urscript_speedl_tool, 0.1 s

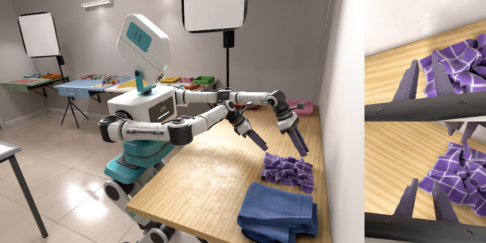R 341 536 932, 66 74 -8, -13 0 -99, 31. L 485 529 844, 41 85 -31, -60 0 -80, 28. Base. Camera 1369, -3 38 92, 100 8 0

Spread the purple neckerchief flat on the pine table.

speedl(in_tool([-0.002, 0.002, 0.013, 0.00, 0.00, 0.00]), a=5) # right
rq_move(194) # right
speedl(in_tool([0.006, -0.010, 0.016, 0.00, 0.00, 0.00]), a=5) # left
rq_move(200) # left
set_base([0.000, 0.000, 0.00])
